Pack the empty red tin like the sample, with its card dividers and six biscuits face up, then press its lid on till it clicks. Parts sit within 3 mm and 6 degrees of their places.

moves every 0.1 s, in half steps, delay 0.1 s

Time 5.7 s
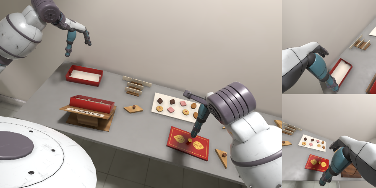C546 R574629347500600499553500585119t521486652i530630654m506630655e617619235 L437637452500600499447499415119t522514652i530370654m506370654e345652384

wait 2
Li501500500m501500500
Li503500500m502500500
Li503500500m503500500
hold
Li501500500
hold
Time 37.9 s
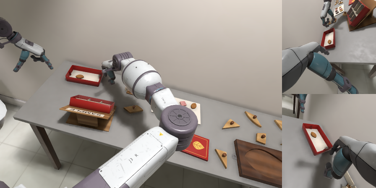C546 R482688450498600502451497587021t524530633i525587636m509554593e547619327 L373680456494600498405493469106t569540633i533371654m508456591e268620377

R600502474500508500500e541502447
R601502472500508500500e539504447
R600500474500510500500e535504449
R600502474499510498500e532504450
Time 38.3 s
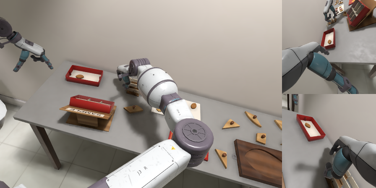C546 R501688445498600503456497590021t524530633i525587636m509554593e554619318 L373680456494600498405493469106t569540633i533371654m508456591e268620377

R600502474499508498500e528502452
R601504472498510501500e527506450
R602506473498510501500e524508453
R602506473500510500500e522508459 L509502501
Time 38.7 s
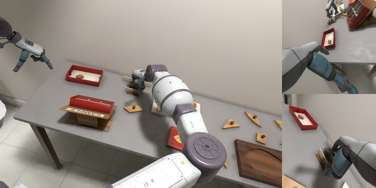C546 R526689438498600502464497593021t524530633i525587636m509554593e562621304 L373680456494600498405493469106t569540633i533371654m508456591e268620377

R600506474500510500500e520508455 L525502503
R600508474499510498500e517508458 L546506503
R600510474499508498500e514508466 L570508506
R600510476500508500500e512510467 L587508507
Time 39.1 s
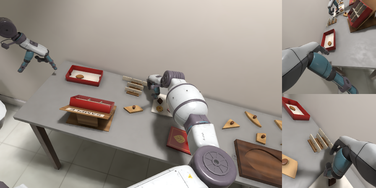C546 R545690433499600502470497595021t524530633i525587636m509554593e565623297 L380681457494600498405493469106t569540633i533371654m508456591e271630380

R600510476500510500500e511510474 L601506508
R595512474500510500500e510510477 L604508507
R585510476500508500500e508510482 L597514505
R570508480499506498500 L578516505
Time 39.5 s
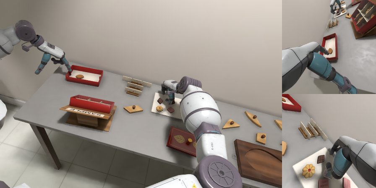C546 R566692428498600503476497597021t524530633i525587636m509554593e567625291 L402683459493600497405493469106t569540633i533371654m508456591e288654393

R549504487499504498500 L554514504
R527502493 L529508503
L511504500
hold
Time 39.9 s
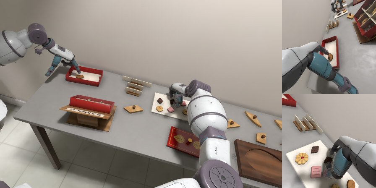C546 R576693425499600502479498598021t524530633i525587636m509554593e568627289 L412686459493600497405493469106t569540633i533371654m508456591e299662399

R500498500500502500500
R500500500
hold
R502504499t500499500i499501499 L501506502
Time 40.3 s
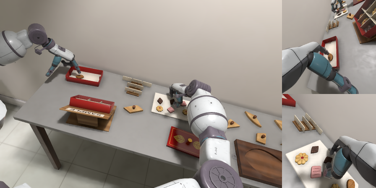C546 R576693425499600502480497598021t524530633i525587636m509554593e568627289 L412686459493600498405493469106t569540633i533371654m508456591e299662399

R504510500501502497500 L501514502
R507518501 L502522504
R504522500 L502528506
R503520501 L502528506502498499500
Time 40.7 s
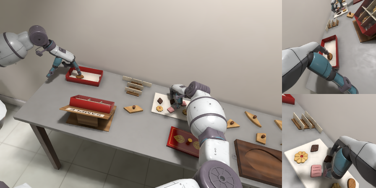C546 R577696425500600503480497598022t524529633i525588635m509554593e568628289 L413690460493600498405493469106t569540633i533371654m508456591e299664398

R501516502 L501522502
R500508500 L500512500500500500500
hold
hold
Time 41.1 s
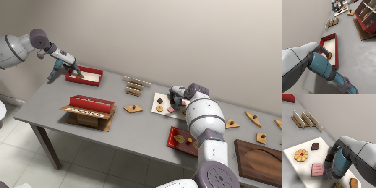C546 R577698425500600503480497598022t524529633i525588635m509554593e568630289 L413693460494600498405494469106t569540633i533370654m508456591e299665397

hold
L497504499501502502500
L494504500501504502500
Rt500499500 L491504499498508501500
L488504498498510501500
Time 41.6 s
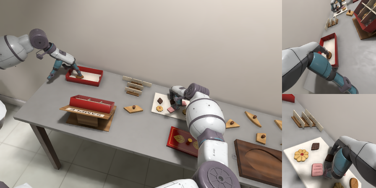C546 R577698425500600503480497598022t524529633i525588635m509554593e568630289 L412693460494600499405494471107t569540633i533369653m508456591e298664397

L487504499499512503500
L485502500499512503500
L485502500499512503500
Rt501499501i500500501 L485504500501512502500
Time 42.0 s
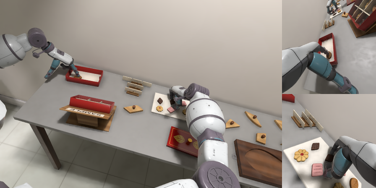C546 R577698425500600503480497598022t524528633i525588635m509554593e568630289 L409693460494600499402494480107t569540633i533369653m508456591e297663396

L484504498501512502500
L484504498499512503500
L487502499499512503500
L487504501499510503500
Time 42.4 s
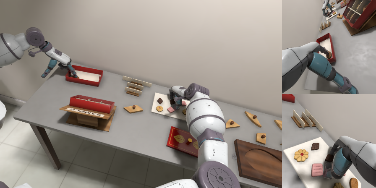C546 R577698425500600503480497598023t525528633i525588635m509554593e568630289 L406693460494600500401494489107t569540633i533369653m508456591e295662396

Ri500501500 L489504500499508503500
hold
Rt500500501 L497502499
hold
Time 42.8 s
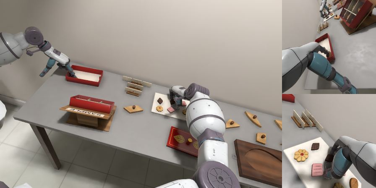C546 R577698425500600503480497598023t525528633i525588635m509554593e568630289 L404693460494600500400494492107t569540633i533369653m508456591e295662395

Rt499500500 L500496500501502502500
Rt499500500 L500492500
L500494500
hold
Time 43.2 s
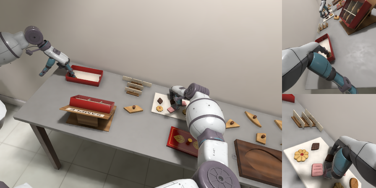C546 R577698425500600503480497598023t524528633i525588635m509554593e568629289 L404692460493600500400493493106t569540633i533370654m508456591e295662396

Ri500499500
hold
Rt500502500i500498500
Rt500505500i501495500
hold
Ri501495500
